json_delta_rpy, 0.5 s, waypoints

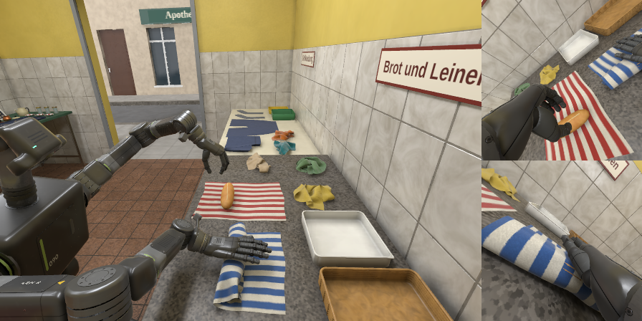R 639 9 -6, 47 -5 -88, 88 -9 47, 29, tips 56 104 74, 27 143 97, 4 153 102, -18 145 97, -40 123 86. L 549 301 183, 0 0 -100, -100 9 0, 32, tips 15 -23 124, 21 -70 125, 4 -70 125, -13 -71 122, -28 -73 110. Base. Camera 635 -550 604, 2 91 -41, 100 -3 -3

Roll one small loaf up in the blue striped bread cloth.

{"right": {"position": {"x": -0.5, "y": -0.4, "z": -1.3}, "rotation": {"roll": 0.0, "pitch": -0.1, "yaw": 0.0}, "thumb": {"thumb_x": -0.4, "thumb_y": 0.3, "thumb_z": 0.2}, "index": {"index_x": 0.0, "index_y": -0.4, "index_z": 0.6}, "middle": {"middle_x": -0.1, "middle_y": 0.1, "middle_z": 0.1}, "ring": {"ring_x": 0.0, "ring_y": -0.7, "ring_z": -0.1}, "little": {"little_x": 0.0, "little_y": 0.1, "little_z": -0.1}}, "left": {"position": {"x": -0.1, "y": 0.0, "z": 0.0}, "thumb": {"thumb_x": 0.1, "thumb_y": 0.2, "thumb_z": 0.0}, "index": {"index_x": 0.0, "index_y": -0.1, "index_z": 0.0}, "middle": {"middle_x": 0.0, "middle_y": -0.1, "middle_z": 0.0}, "ring": {"ring_x": 0.0, "ring_y": -0.1, "ring_z": 0.0}, "little": {"little_x": 0.1, "little_y": -0.2, "little_z": 0.0}}}
